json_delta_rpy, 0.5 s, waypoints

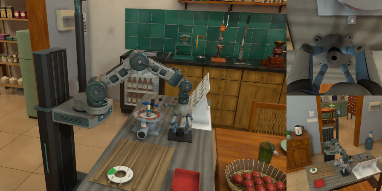R 622 101 50, 0 0 -100, 63 77 0, 68, tips 0 -44 157, 43 0 157, 0 43 157, -44 0 157. Base. Camera 816 -1187 705, -30 89 -34, 94 33 3

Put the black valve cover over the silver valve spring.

{"arm": {"position": {"x": 0.2, "y": 0.6, "z": -14.2}, "rotation": {"roll": 0.0, "pitch": -0.1, "yaw": 0.0}, "thumb": {"thumb_x": 0.0, "thumb_y": -0.1, "thumb_z": 0.0}, "index": {"index_x": 0.0, "index_y": 0.0, "index_z": -0.2}, "middle": {"middle_x": 0.0, "middle_y": 0.0, "middle_z": -0.2}, "ring": {"ring_x": -0.1, "ring_y": 0.0, "ring_z": -0.1}}}
